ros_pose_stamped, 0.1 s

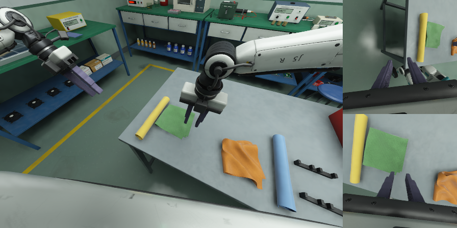R 413 -34 914, 5 9 -99, -18 -98 -10, 34. L 473 388 966, -2 -46 -89, -10 -88 46, 45. Base. Head 8 52. Camera 145 11 1294, 61 9 -79, 14 -99 0
right_pose: {position: {x: 0.4125, y: -0.0344, z: 0.9136}, orientation: {x: -0.994, y: 0.093, z: -0.021, w: 0.048}}
right_gripper: {position: 0.0341}
left_pose: {position: {x: 0.4734, y: 0.3880, z: 0.9662}, orientation: {x: 0.970, y: -0.051, z: 0.002, w: 0.238}}
left_gripper: {position: 0.0450}
base: {forward: 0.0000, left: 0.0000, turn_left: 0.000}
head: {pan: 0.141, tilt: 0.907}

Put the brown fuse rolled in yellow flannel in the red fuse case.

right_pose: {position: {x: 0.4323, y: 0.0100, z: 0.9119}, orientation: {x: -0.992, y: 0.112, z: -0.029, w: 0.054}}
right_gripper: {position: 0.0361}
left_pose: {position: {x: 0.4885, y: 0.3740, z: 0.9622}, orientation: {x: 0.967, y: -0.066, z: 0.005, w: 0.247}}
base: {forward: 0.0000, left: -0.0001, turn_left: 0.000}
